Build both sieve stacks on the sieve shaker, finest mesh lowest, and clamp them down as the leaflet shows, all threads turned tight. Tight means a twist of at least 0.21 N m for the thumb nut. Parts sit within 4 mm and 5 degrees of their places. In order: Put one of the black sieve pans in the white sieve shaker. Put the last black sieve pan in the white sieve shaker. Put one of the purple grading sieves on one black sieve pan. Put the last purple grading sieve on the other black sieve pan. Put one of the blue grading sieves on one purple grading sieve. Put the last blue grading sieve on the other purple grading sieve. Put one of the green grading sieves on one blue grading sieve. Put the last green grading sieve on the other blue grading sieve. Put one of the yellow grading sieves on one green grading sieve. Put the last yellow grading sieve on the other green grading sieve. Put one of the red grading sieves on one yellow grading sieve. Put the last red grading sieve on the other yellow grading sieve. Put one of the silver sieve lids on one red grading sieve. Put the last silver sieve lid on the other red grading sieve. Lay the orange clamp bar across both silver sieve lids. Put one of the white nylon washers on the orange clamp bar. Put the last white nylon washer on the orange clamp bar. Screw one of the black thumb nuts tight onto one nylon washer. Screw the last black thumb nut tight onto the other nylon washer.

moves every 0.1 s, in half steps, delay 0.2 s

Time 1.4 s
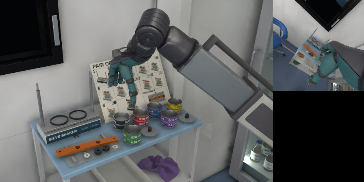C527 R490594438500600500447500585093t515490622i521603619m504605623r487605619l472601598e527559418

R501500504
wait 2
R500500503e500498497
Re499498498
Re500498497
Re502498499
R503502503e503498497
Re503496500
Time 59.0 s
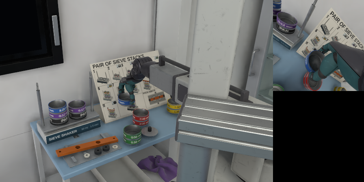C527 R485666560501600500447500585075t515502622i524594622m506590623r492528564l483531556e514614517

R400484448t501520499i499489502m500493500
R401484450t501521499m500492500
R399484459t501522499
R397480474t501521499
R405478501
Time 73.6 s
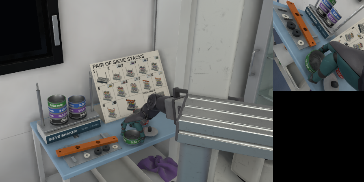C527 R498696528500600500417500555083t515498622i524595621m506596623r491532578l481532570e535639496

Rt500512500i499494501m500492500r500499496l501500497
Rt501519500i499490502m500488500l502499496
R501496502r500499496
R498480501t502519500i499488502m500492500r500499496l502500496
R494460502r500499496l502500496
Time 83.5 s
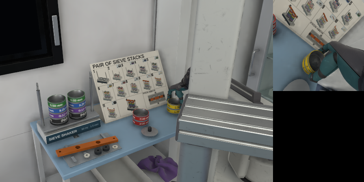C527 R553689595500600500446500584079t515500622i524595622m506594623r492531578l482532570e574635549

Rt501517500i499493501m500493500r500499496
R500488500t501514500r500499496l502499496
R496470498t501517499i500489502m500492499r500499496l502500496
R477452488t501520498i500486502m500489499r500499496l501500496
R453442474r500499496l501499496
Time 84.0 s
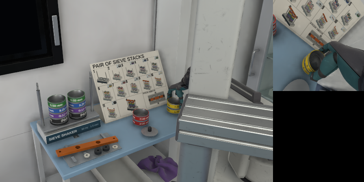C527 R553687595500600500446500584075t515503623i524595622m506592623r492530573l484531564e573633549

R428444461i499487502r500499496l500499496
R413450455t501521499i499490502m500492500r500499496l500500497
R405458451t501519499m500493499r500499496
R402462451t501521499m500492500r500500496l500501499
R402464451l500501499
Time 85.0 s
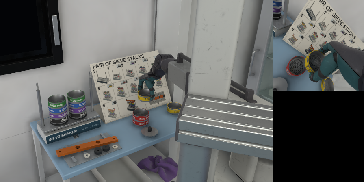C527 R509665572500600500446500584075t515501622i524593622m506590623r492528564l483531557e536614527

R402464451
R404464450
R404464450
R404464450
R404464453
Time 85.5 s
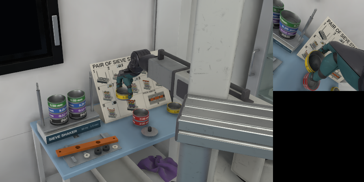C527 R483656558500600500447500585075t515501622i524593622m506590623r492528564l483531557e515606516

R402466454
R399470459
R395472465
R392478473
R391484481
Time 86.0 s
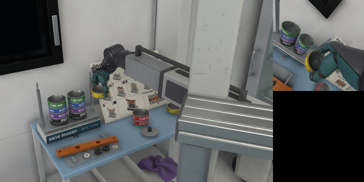C527 R456648547501600500447500585075t515501622i524593622m506590623r492528564l483531557e491599508

R389488491
R388494497
R392498501
R399504503
R421510506
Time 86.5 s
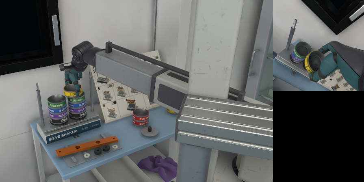C527 R427646544501600500447501585075t515501622i524593622m506589623r492528564l483531557e464597507

R449518504
R474516503
R491508502
hold
hold
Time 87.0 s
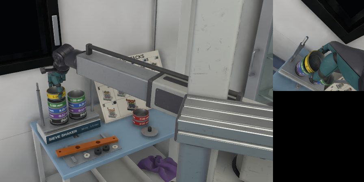C527 R413649545500600500447500585075t515501622i524593622m506589623r492528564l483531557e452600508

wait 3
R503496503
hold
Ri498490501m501492499
hold
hold
R503504503
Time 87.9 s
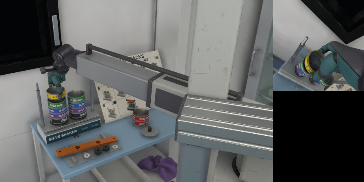C527 R413649545500600500446500584075t515501622i524593622m506589623r492528564l483531557e452600509

R503512503
R503514503
R503514503
R503514503
R501514502
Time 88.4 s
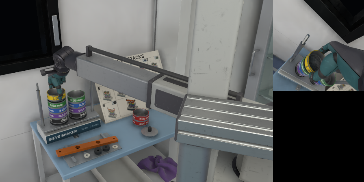C527 R413652545500600500446500584075t515501622i524593622m506589623r492528564l483531557e452603509

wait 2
Rt501517499i499493501m500494499
R503500500t500506500i500498500m500498500r500500499
R503498500t500499500i500501500m500501500r500500501
R504494502r499500500
R504478502t500499500r500500499
R508460501t500499500i500501500m500501500r500500499
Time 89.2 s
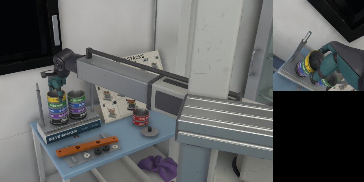C527 R413654545500600500447500584078t515500622i524595622m506591623r492528565l483531557e452604509

R523446496t500497500i500503499m500503500
R545442494500504500500t500494500i500506499m500509500r500500503l500499504
R574462488500506500500t500492500i500507498m500512500l500500504
R597488485500508500500t500493500i500506498m500510500r499502507l500500508
R608514483500508500500r499501506l500500505
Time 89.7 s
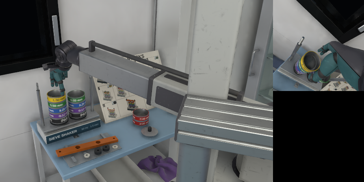C527 R419643544500600500448500585088t515495622i524599621m506598623r492528567l483531559e459595507

R611526483500508500500t500499500r500500505l500500506
R610534489499508498500r500501503l500500505
R611536499499508498500r500501503
R610538510499508498500
R608536520499508498500r500501502l500501502
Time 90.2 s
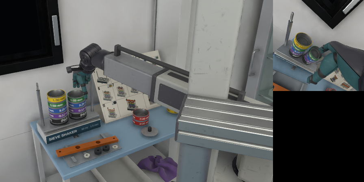C527 R447648540500600500454500589093t515490622i524604619m506605623r492530575l482531567e485600501

R605534532500508500500
R604536541500508500500
R601534549499508498500l500501501
R597532554499508498500l500501501
R597534557500508500500l500501501
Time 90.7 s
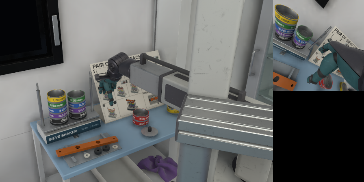C527 R474658547499600500460500592093t515490622i524604619m506605623r492531578l482531569e507608506

R597534557502508499500
R597532557502508499500
R597532557502508499500
R597532557500508500500
R597534557499508498500
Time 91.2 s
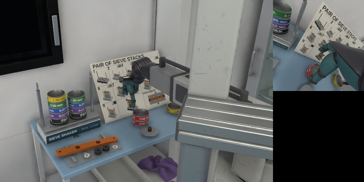C527 R498666562500600500467500594093t515490622i524604619m506605623r492531578l482532570e526616517

R597534557500510500500
R597534557502510499500
R596534556502508499500
R597532557502508499500
R597532557500508500500
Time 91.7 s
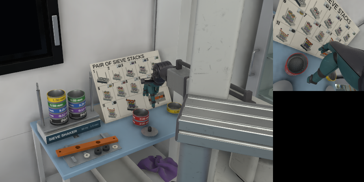C527 R523675576500600499474500597093t515490622i524604619m506605623r492531578l482532570e545623529

R596534556500508500500
R588532552502508499500
R580530546502506499500
R559528534502504499500
R540522524
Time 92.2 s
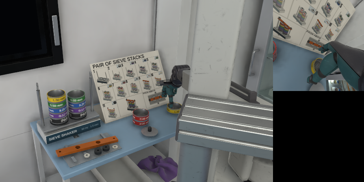C527 R547684591500600500480500598093t515490622i524604619m506605623r492531578l482532570e562631541

R520512512
hold
R503500500
hold
hold
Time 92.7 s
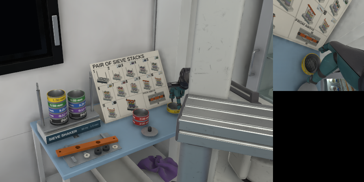C527 R554688595500600500481500598093t515490622i524604619m506605623r492531578l482532570e566634544

hold
hold
hold
R500500497
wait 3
R501518502
R501536502
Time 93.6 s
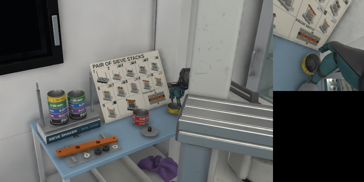C527 R554688595500600500481500598093t515490622i524604619m506605623r492531578l482532570e566634544

R501542502
R503534500
R503520500
hold
hold
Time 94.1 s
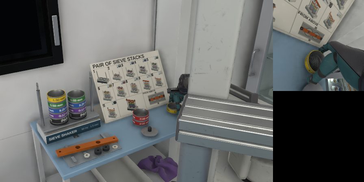C527 R554696595500600500481500598093t515490622i524604619m506605623r492531578l482532570e566641544

hold
Rt500504500i500497501m500497500
Rt500507500i500494502m500493500
Rt500509500i500491503m500490500
Rt500510500i500490503m500489500
Rt500501500i500499500m500500499
Rt500508501i500497501m500498500r500500497l501500499
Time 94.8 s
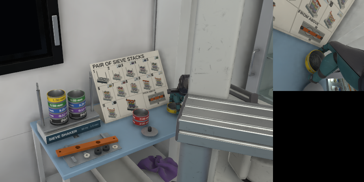C527 R554696595500600500481500598083t515498622i524596621m506596623r492531578l482532570e566641544

Rt501515500i499494501m500495500r500499496l501499496
Rt501519500i499491502m500491501r500499496l502499496
R500490500t501516500m500494500r500499496l502499496
R497470497t501518499i499488502m500493499r500499496l502500496
R483452488m500493499r500499496l501499496
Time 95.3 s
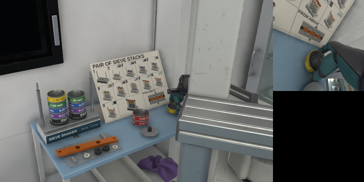C527 R554696595500600500481500598076t515502623i524595622m506591623r492530575l483531566e566640544

R461444475500496500500t501519499r500499496l501499496
R439444465500494500500i500491501m500495500r500499496l500499496
R425448456498492501500t502520499r500499496
R417452450498492501500r500499496
R415458448500490500500r500500496l500501499
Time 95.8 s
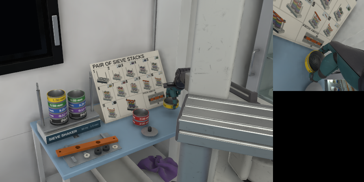C527 R544684589500600500479500598075t515501622i524593622m506590623r492529569l484530560e557629537

R414460447500490500500
R414460449498492501500
R414460449498492501500r500500497l501500499
R414460449498490501500
R414460447498490501500
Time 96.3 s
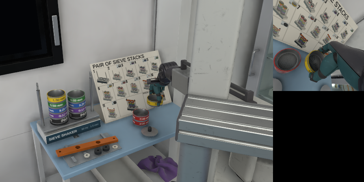C527 R521673575501600500471500596075t515501622i524593622m506590623r492529566l483531557e540620525

R412460448498492501500
R414460449498492501500
R414460449498492501500
R415460448500490503500
R415460448501490502500
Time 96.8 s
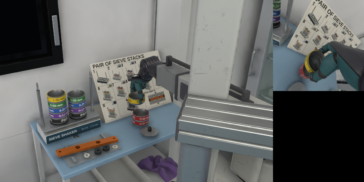C527 R498663561501600500464500593075t515501622i524593622m506590623r493528564l483531556e522611514

R414460449500492500500
R414460449498492501500
R412460454498490501500
R409462459498490501500
R403466474498492501500
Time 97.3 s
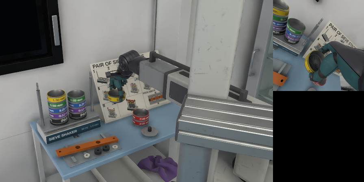C527 R475653548500600500457500590075t515501622i524593622m506590623r493528564l483531556e505603504

R400470492498492501500
R402478517498492501500
R407486541501490502500
R415494555501492502500
R426502559500492503500
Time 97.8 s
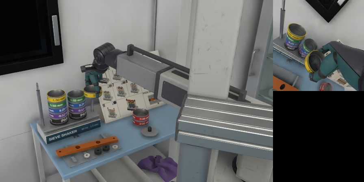C527 R449646545501600499450501587075t515501622i524593622m506590623r493528564l483531556e482597508

R446510550
R467518535
R484518518501500502500
hold
hold
